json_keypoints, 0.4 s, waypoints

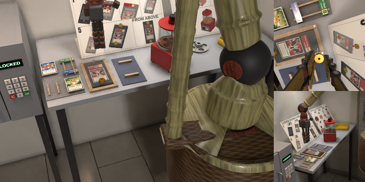R 539 380 107, 0 -1 -100, 100 -3 0, 22. Camera -567 368 775, 75 -10 -65, -13 -99 0
{"arm": {"points": [539.1, 380.6, 226.8, 517.9, 380.3, 106.8, 560.1, 379.2, 106.8]}}

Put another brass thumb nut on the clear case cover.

{"arm": {"points": [517.7, 426.7, 192.3, 498.9, 426.8, 72.3, 536.9, 426.9, 72.3]}}
